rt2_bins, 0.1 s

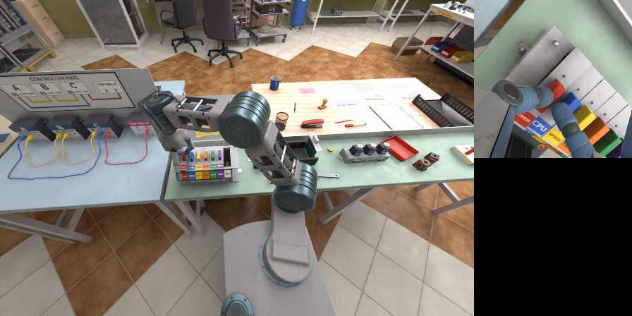R 477 339 180, 14 -3 -99, -4 -100 2, 6, tips 0 -13 158, 124 0 138, 0 12 158, -124 0 138. Base. Camera 13 155 739, 59 -6 -81, -10 -99 0

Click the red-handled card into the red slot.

0 128 128 125 128 128 128 255 128 130 128 128 128 128 128 128 128 128 128 128 128 128 128
